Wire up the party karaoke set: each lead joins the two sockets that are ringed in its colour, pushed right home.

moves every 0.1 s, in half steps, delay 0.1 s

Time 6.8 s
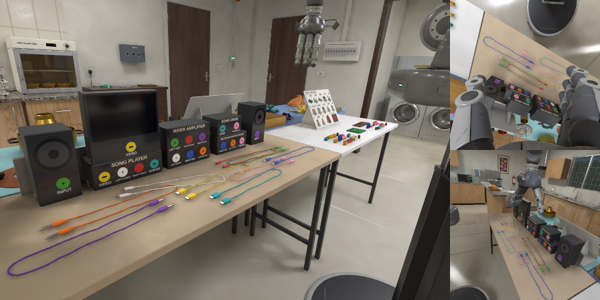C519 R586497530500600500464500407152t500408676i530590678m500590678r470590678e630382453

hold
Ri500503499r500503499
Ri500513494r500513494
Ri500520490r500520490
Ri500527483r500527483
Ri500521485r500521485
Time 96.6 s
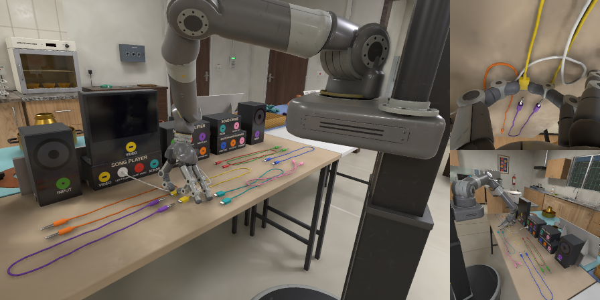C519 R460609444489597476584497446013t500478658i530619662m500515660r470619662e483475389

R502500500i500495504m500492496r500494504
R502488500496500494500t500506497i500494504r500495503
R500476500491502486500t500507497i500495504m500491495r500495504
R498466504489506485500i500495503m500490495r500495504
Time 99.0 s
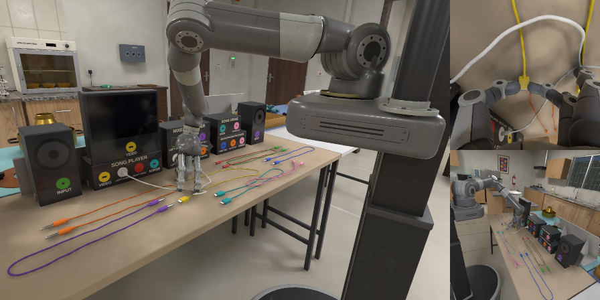C519 R461607469481596482543492410012t500480659i530601673m500515661r470594676e480482402

hold
Rt500507495i500502500m500490493r500508496
Rt500499498i500512493m500502497r500520489
Rt500493499i500520487m500510499r500519489
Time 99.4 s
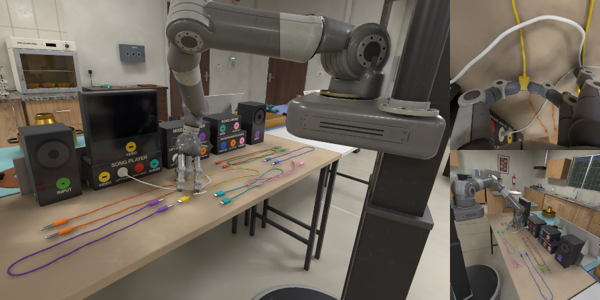C519 R461608469481597482543492410012t500479659i530603672m500515661r470596676e480482402

Rt500492500i500519486m500511500r500520487
Ri500515488r500514489
R502500498504500504500t500497500i500509491
Ri500501498
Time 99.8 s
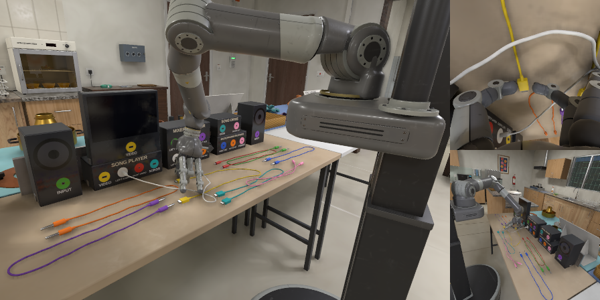C519 R461609468479597484543495410028t500473658i530625657m500525660r470620661e480483400

hold
Ri500501499
Ri500503497
Ri500504496
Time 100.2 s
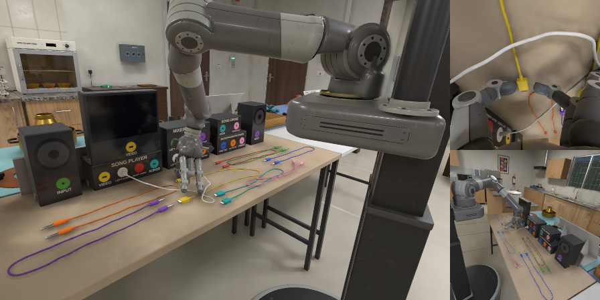C519 R461609468478597485543496410031t500472657i530624658m500526660r470624657e480482400

hold
R500494500
R500486500
R502478500i500503497
R506472502i500502498e504482492
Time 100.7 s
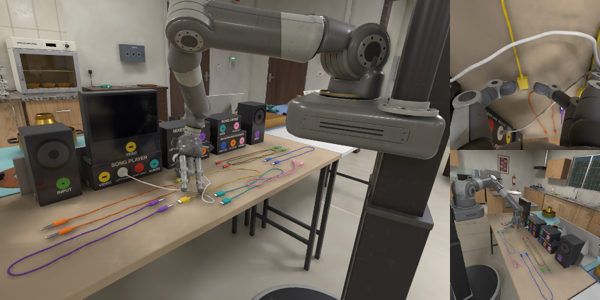C519 R461607468478597486543496410031t500472658i530624657m500526660r470624657e480481399

R508456506502500502500e506474492
R512442505e509456485
R516448501504498502500
R516472499506498504500
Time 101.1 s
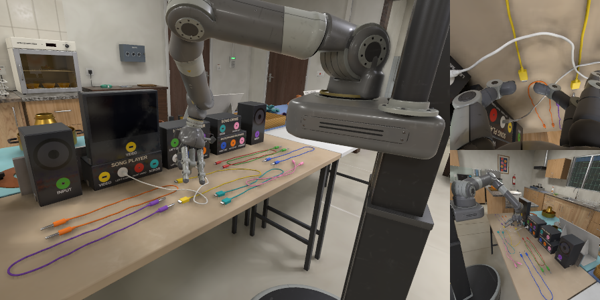C519 R463598469477596487543498410031t500472658i530624658m500526660r470624657e482474397

R508506500
R502530500502500502500
R500530502
R500518500
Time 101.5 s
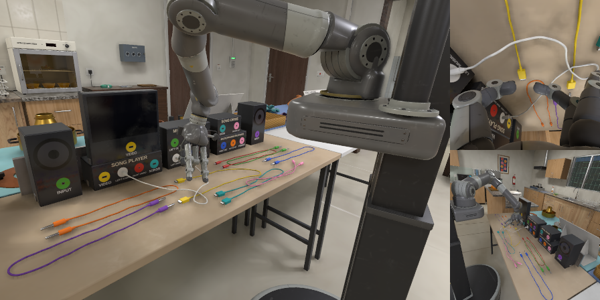C519 R465597469475596490544502410031t500472658i530624658m500526660r470624657e482474395

hold
hold
hold
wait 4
R498506502498492498500
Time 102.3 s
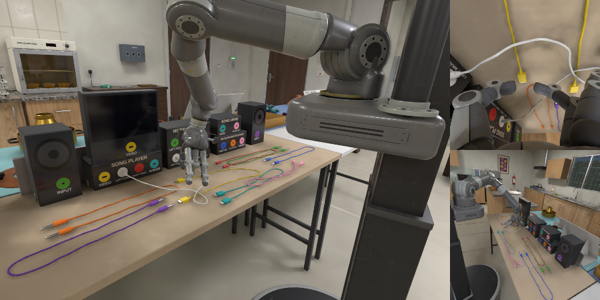C519 R465600469475596490544502410031t500472658i530624658m500526660r470624657e482475396

R496512506496484496500
R493522510496478496500
R493534510496474496500
R494542506496482498500
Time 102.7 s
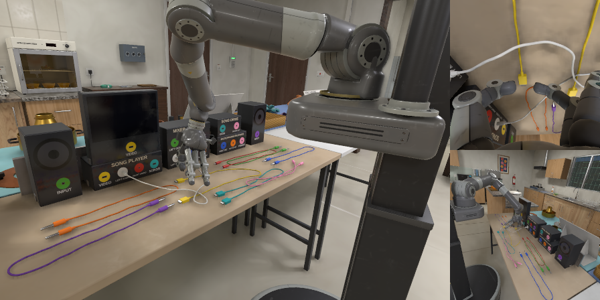C519 R464602470479597485554499416031t500472658i530624658m500526660r470624657e481477401

R496542502e494534508
R500530500
R502518498
R502514498t500504501i500499500m500496500
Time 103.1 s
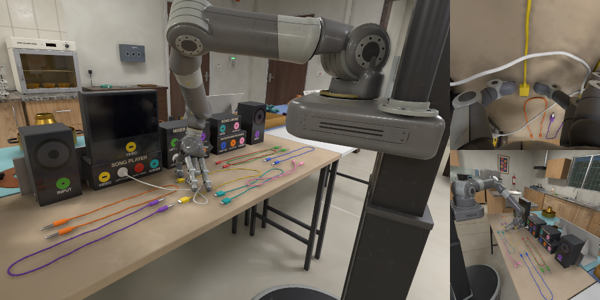C519 R463610471481596482560497420031t500472657i530625657m500526660r470624657e480484405

Rm500495500
Ri500499501
Rt500502501m500496500
R502512498502500502500t500502501m500496500
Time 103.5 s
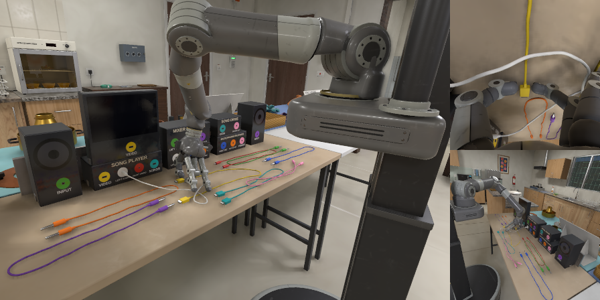C519 R463610471482597481560496420023t500475656i530625657m500522660r470624657e480484405

Rm500496501
Rt500503502m500496501
Rm500496501
Rt500503501m500496500
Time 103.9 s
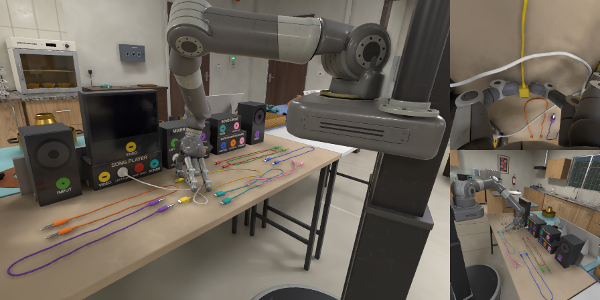C519 R463611471482597482560497420017t500477656i530626656m500517660r470624657e480484405

Rt500502500m500495498r500499501
Rt500510495i500495504m500482489r500495504
Rt500518490i500492507m500471480r500493506
Rt500521488i500489510m500467476r500492506
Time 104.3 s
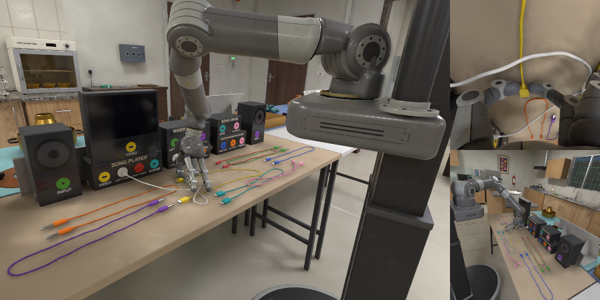C519 R463611471482597482560497420013t500479656i530626656m500515659r470623658e480484405

Ri500488510r500492506
Rt500522488r500492506
Ri500490508r500492505
Ri500491507m500466475r500492505
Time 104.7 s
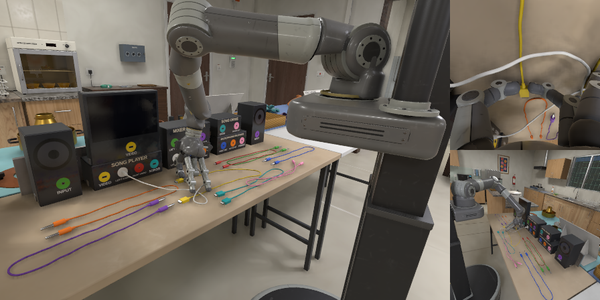C519 R463610471482597482560496420013t500479657i530624658m500515660r470613666e480484405

Ri500492507r500492505
Ri500493506r500492505
Rr500492504
Ri500491507r500492504
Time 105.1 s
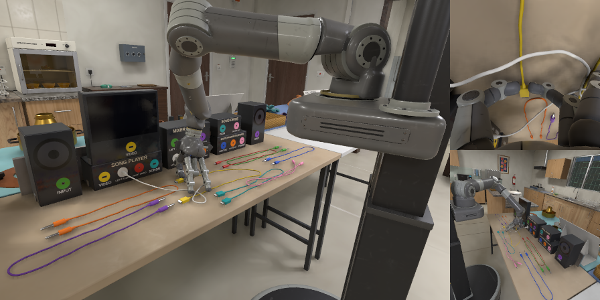C519 R463610471482597482560496420013t500479657i530623658m500515660r470604672e480484405

hold
hold
R500502498
R500490498
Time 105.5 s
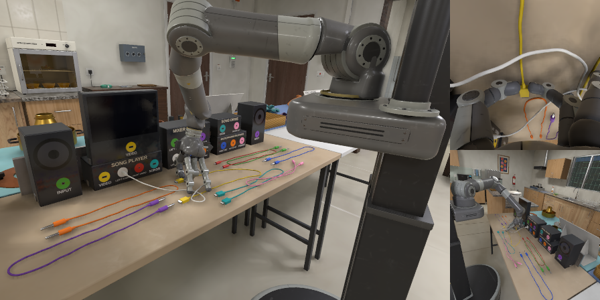C519 R463610471482597481560496420013t500479657i530623658m500515660r470599674e480484405

R500478498t500523486m500465474r500497502
R500466500t500524485i500492506r500498501
R500456500t500521487i500492505m500469478r500497501
R500452500t500518489i500492505m500473482r500494502
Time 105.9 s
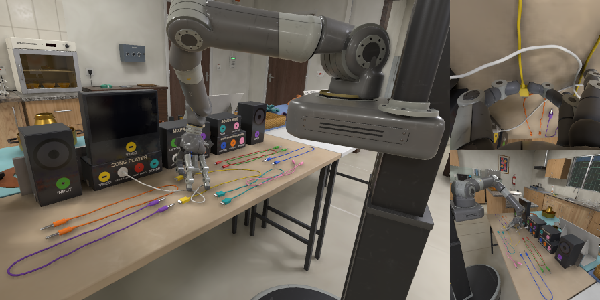C519 R464607471481597482560497420012t500479659i530616664m500514661r470596676e480480404

R500462500t500514491i500492505m500478486r500493503
R500476500t500512493i500492505m500481489r500497501
R498488502i500492505r500501500
Ri500491504r500504498
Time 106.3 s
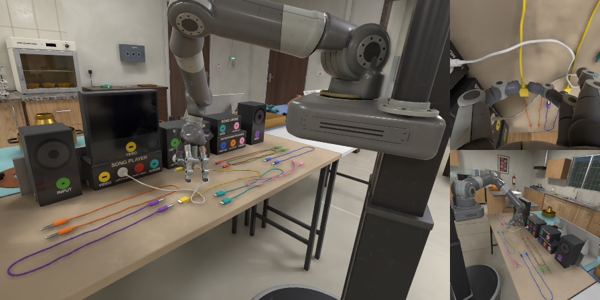C519 R463598470481597483560498420012t500479659i530605671m500515661r470589679e482473403

hold
Ri500495502r500503499
R502498498
R504486494e502496492
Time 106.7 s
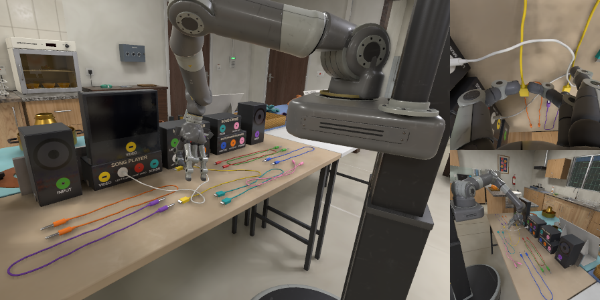C519 R463597471481597482560497420012t500479659i530596675m500514661r470593677e482473403

R505474490500496500500
R505468486500482500500
R503468484500470500500
R503474484500464500500t500513493m500479488r500501499
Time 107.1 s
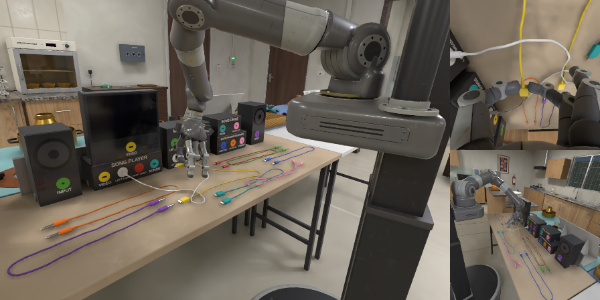C519 R464592468482597481565498424012t500479659i530595676m500514661r470594677e483469401

R503480484500462500500t500516491m500476485
R503484486498464500500t500518489m500473482
R501484486498464500500t500520488m500470479
R499484484500462500500t500522486m500468476
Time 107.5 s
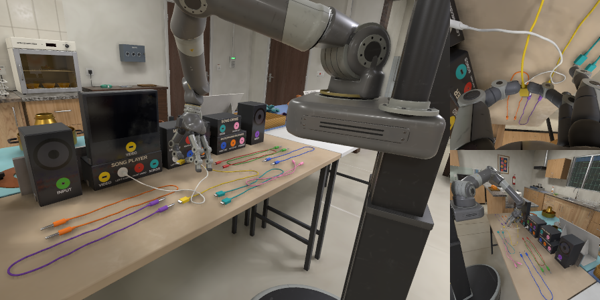C519 R465587465487597477583498445012t500479659i530595676m500514661r470595676e484463402

R499484482500462500500t500524484m500465472
R499484482500464500500
R499486482500464500500e506488494
R499488480498462498500e506490492
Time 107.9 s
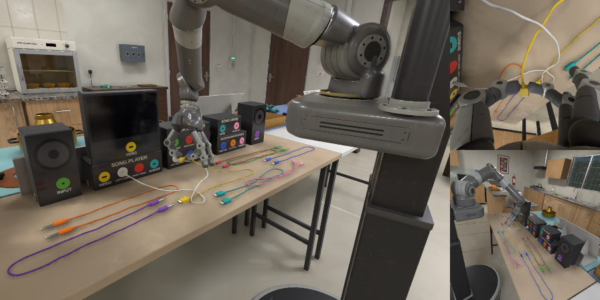C519 R465584461494597475596498471012t500479659i530595676m500515661r470595676e486458401

R497486480498464500500
R495486482500464500500
R497488482500464500500
R495490480500464500500
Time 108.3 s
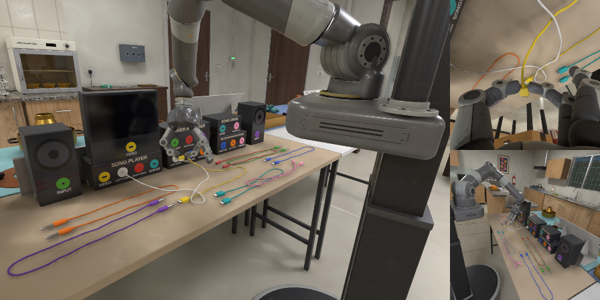C519 R465581457502596474600498500012t500479659i530595676m500515661r470595676e488455400

R495490480498462500500
R495492478498462498500
R493492480500464500500
R491492480500464500500
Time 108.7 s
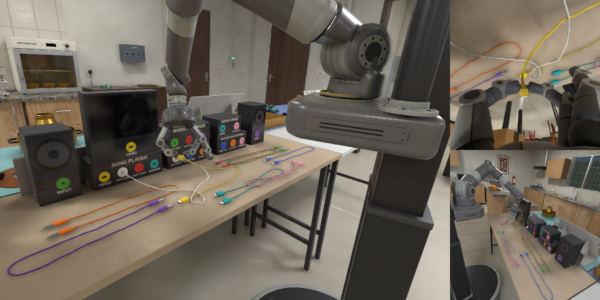C519 R464579452510596475596498529012t500479659i530595676m500515661r470595676e489452398

R493494478500464500500
R491496478500464500500
R489496481500464500500
R489496481498464500500
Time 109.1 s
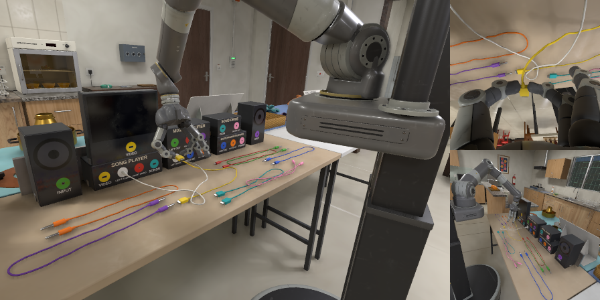C519 R462577448516596479584498554012t500479659i530595676m500515661r470595676e491450396

R489496481498462500500e503500484
R487498481500462500500
R487500479500464500500
R487500481500464500500
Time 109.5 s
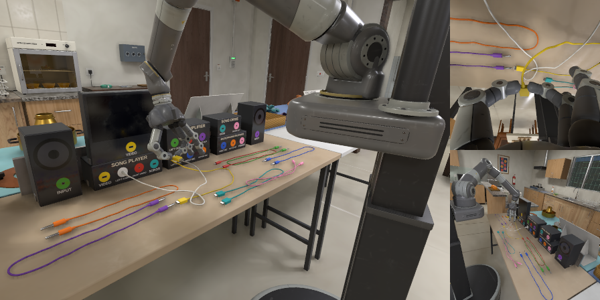C519 R460577444522596484565498576012t500479659i530595676m500515661r470595676e491450393

R485500483500464500500
R485502483500464500500
R485502483500462500500
R485504485500462500500
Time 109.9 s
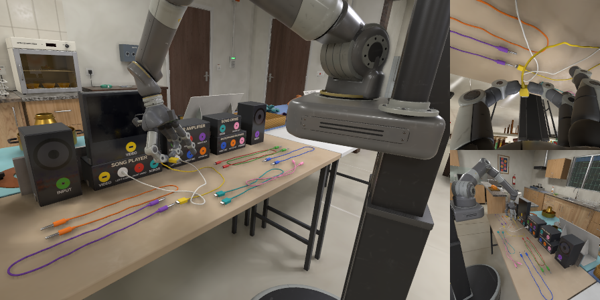C519 R456577440526596490541498591012t500479659i530595676m500515661r470595676e492449390

R483504485500464500500
R483506483500464500500
R483506485500464500500
R483506487500464500500
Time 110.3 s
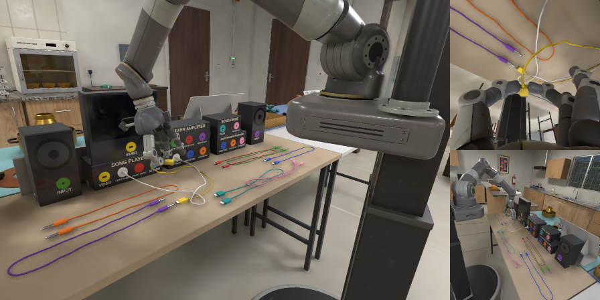C519 R453578436527596498513499599012t500479659i530595676m500515661r470595676e492450388

R481506489500464500500
R481508489500464500500
R481508487500462500500
R481508489500462500500
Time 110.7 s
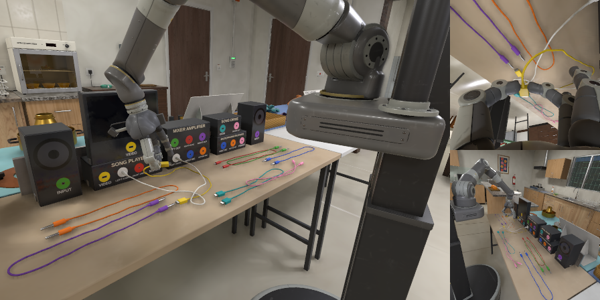C519 R449580434527596506484499599012t500479659i530595676m500515661r470595676e492451386

R481510489500464500500
R481510491500464500500
R480510493500464500500e499508490
R482510493500464500500e500506492
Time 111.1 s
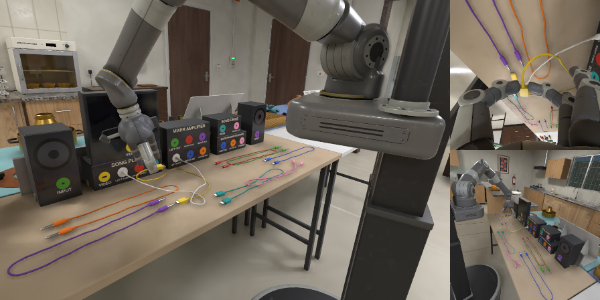C519 R444582431525596513456499590012t500479659i530595676m500515661r470595676e492452384

R482510493500462500500e500504494
R482510495500462500500e500504496
R484510495498466500500e500502498
R488506497500480502500
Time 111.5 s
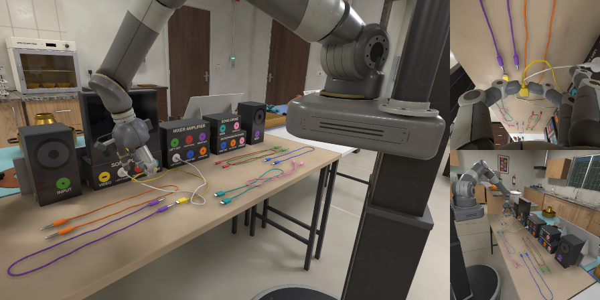C519 R440584430521596519435499576012t500479659i530595676m500515661r470595676e492453383

hold
R502500500500500500500t500522485i500499500m500466475r500499501
Rt500519487i500496502m500471479r500496502
R498500500500498500500t500516490i500492503m500475484r500492503
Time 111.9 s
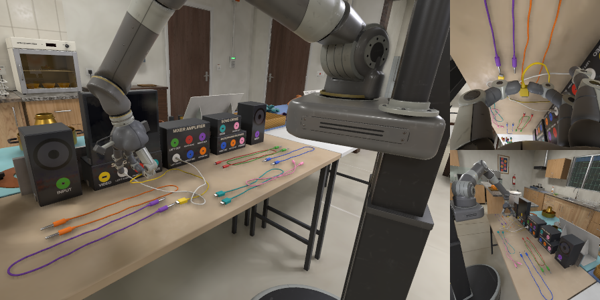C519 R438585430518596521426499567012t500479659i530595676m500515661r470595676e492453382

R492504498500484500500t500513492i500494502m500480488r500494502
R484510497500470500500t500512493i500499500m500481489r500499500
R480512497500464500500t500513492i500504499m500479487r500504499
R480512499500462500500t500516490i500505498m500476484r500505498
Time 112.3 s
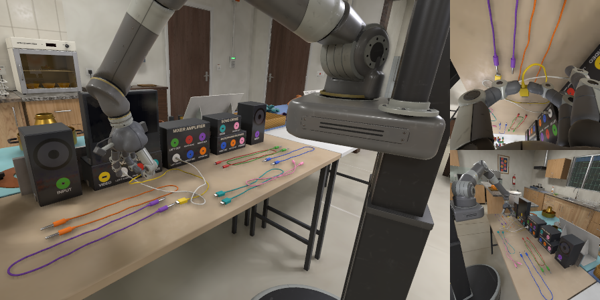C519 R436586429516596523418499558012t500479659i530588679m500514661r470588678e492453382

R482512499500462500500t500518489i500504499m500473482
R482512499500464500500t500520487i500503499m500470479r500502499
R482512501500464500500t500522486m500467476
R480512501500462500500t500524484m500465473
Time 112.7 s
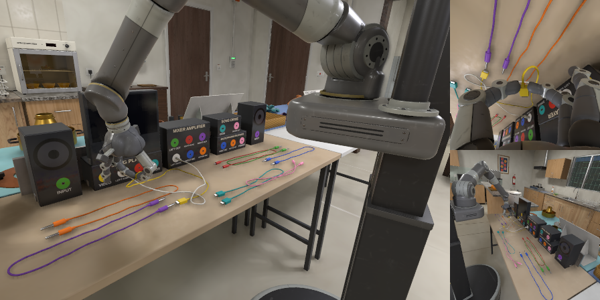C519 R432589429510596527406500535012t500479659i530593677m500515661r470593677e492454384

R480512503500462500500r500501500
R482512501500464502500m500465472
R482512503500464502500
R482512503500464500500
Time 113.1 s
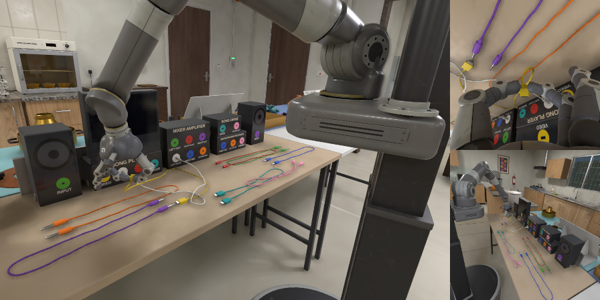C519 R427592430501596529400500503012t500480659i530594677m500515661r470595676e491454386

R480512505500464500500
R480512505500462500500
R482510507500462500500
R484510507498464502500
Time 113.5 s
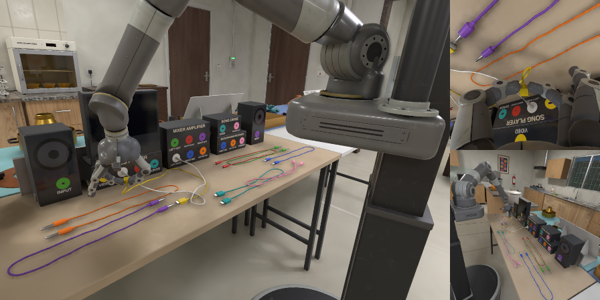C519 R423595430493596528403500474012t500480659i530594677m500515661r470595677e490454391

R482512507498464502500
R482512507500464500500
R482512509500464500500
R483512511500464500500
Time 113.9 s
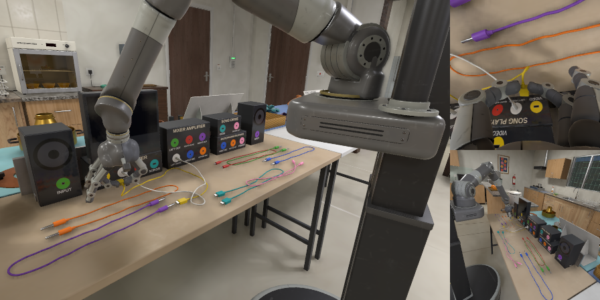C519 R419597432485596524415500448012t500480659i530594677m500515661r470595677e488454398

R479512515500468500500
R477512517500474502500
R479508517500486502500
R483504517
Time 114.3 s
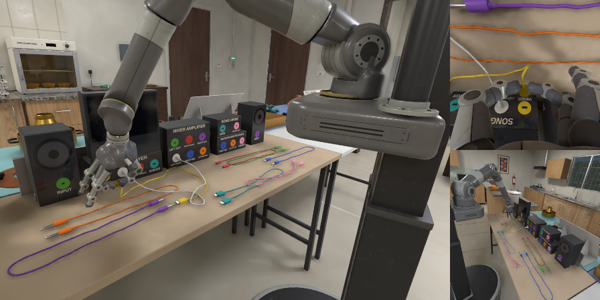C519 R414600435480596520430500429012t500480659i530594677m500515661r470595677e487456406

R485502515498500500500t500522484m500466474r500499500
R489500513t500519487i500496501m500470479r500496501
R493498510t500516490i500494502m500475484r500493502
R496500504t500513492m500480488
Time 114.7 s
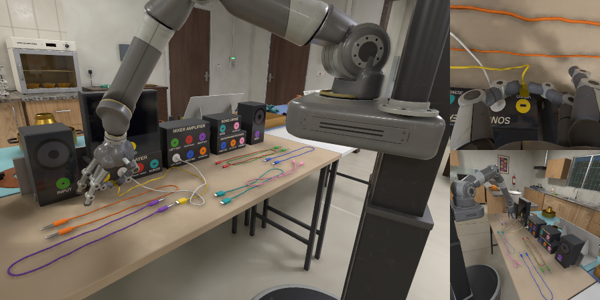C519 R410601438479596519431500427012t500480659i530594677m500515661r470594677e486458411

Rt500512492i500499500m500481488r500500501
Ri500503499r500503499
Rt500512493i500504499r500504499
hold
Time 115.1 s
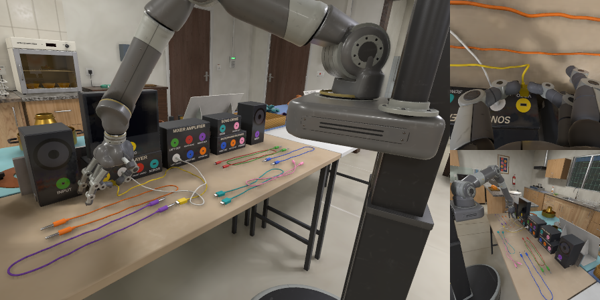C519 R410601439479596519431500428012t500480659i530589678m500515662r470590678e486458411

Ri500502499r500503499
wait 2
R496498504502500500500
R492498508502502500500
R489498511504504500500
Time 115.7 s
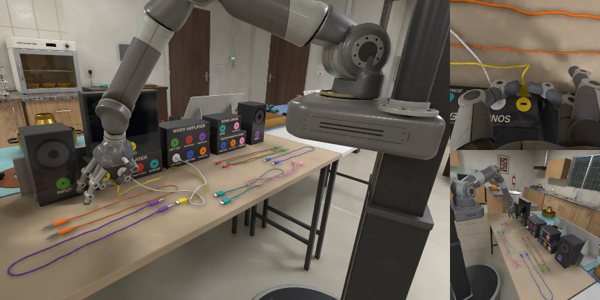C519 R409600439479596520431500428012t500479659i530594677m500514662r470594677e485458411

R485500515504504500500
R483500513504504500500
R485498517504506500500
R487498513
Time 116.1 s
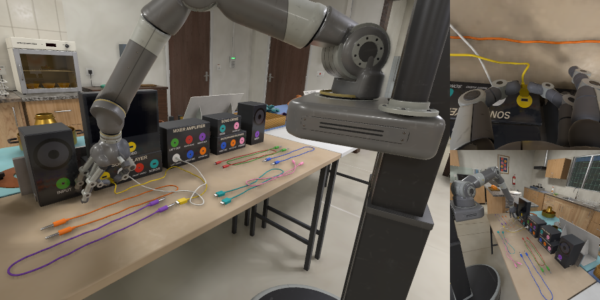C519 R406600442480595524429503430012t500479659i530594676m500514662r470594677e484461410

R491500511
R494500506
R496500504
R496498504t500514491i500501500m500478485
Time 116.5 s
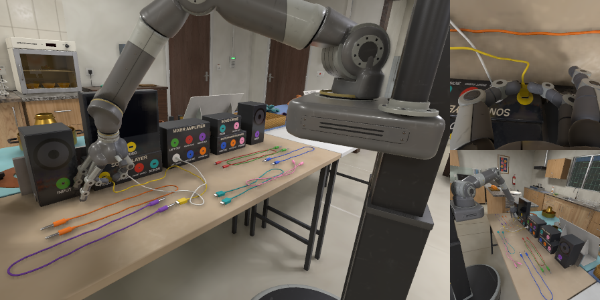C519 R404600444481595524428503431012t500479659i530594676m500514662r470594677e484463410

R494498504t500517490m500475483
R494500504502500504500t500519488m500472480
R494502506504502504500t500521486m500469477r500501499
R494498508500502498500t500523485m500466474
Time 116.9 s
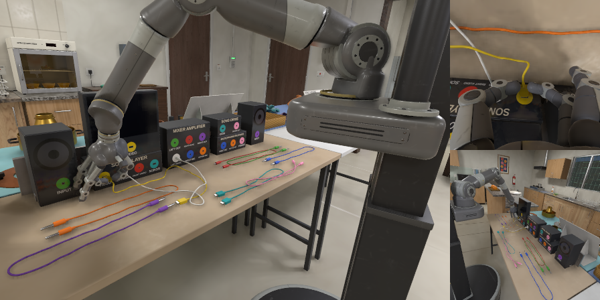C519 R404600444480595525429503430012t500479659i530595676m500514661r470593677e484463410

R494496508496502494500t500524484m500465473
R494498508498504498500
R494500508504502506500
hold
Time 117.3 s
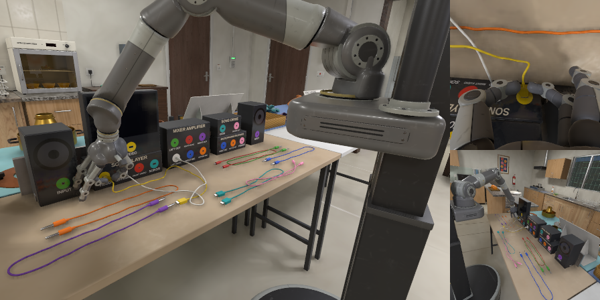C519 R404600444481595524429503430012t500480659i530595676m500515661r470594676e484464411

hold
hold
R496498508498504500500
R498496508498504498500
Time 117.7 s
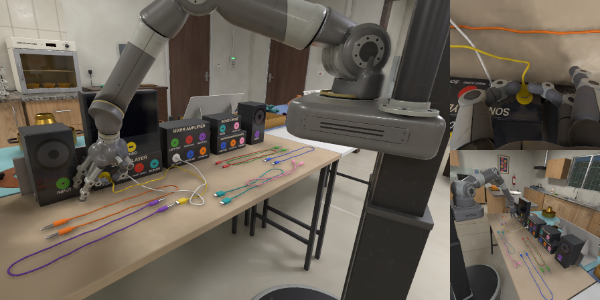C519 R404600445479594525429503430012t500480659i530595676m500515661r470594676e484464410

hold
R496496506
R496496504
R494498504
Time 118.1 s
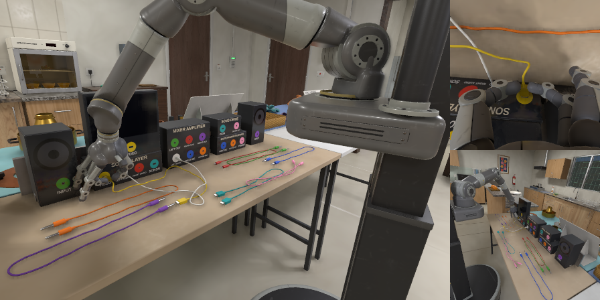C519 R404600445480595525429504430012t500480659i530595676m500515661r470594676e484463411

R494500504
R496502504
R496500506
hold
